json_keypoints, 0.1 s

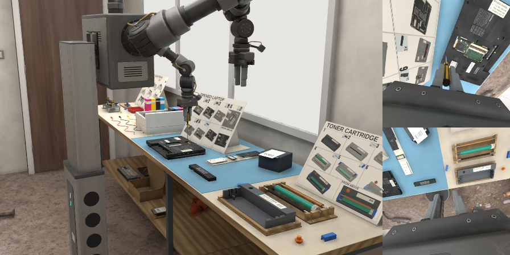R 448 -291 1242, 0 0 -100, -1 -100 0, 30. L 566 369 953, 0 1 -100, -100 -9 0, 14. Base. Camera -498 -1609 1457, 47 85 -24, 88 -48 0
{"right": {"points": [448.3, -290.6, 1361.9, 448.6, -265.8, 1241.9, 448.4, -315.7, 1241.9]}, "left": {"points": [565.9, 367.9, 1073.5, 549.5, 367.0, 953.4, 583.0, 370.1, 953.5]}, "base": [0.0, 0.0, 0.000]}

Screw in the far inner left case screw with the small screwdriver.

{"right": {"points": [449.1, -290.5, 1361.5, 449.4, -265.7, 1241.5, 449.1, -315.6, 1241.6]}, "left": {"points": [566.2, 368.6, 1073.3, 556.5, 367.7, 953.3, 576.4, 369.5, 953.3]}}
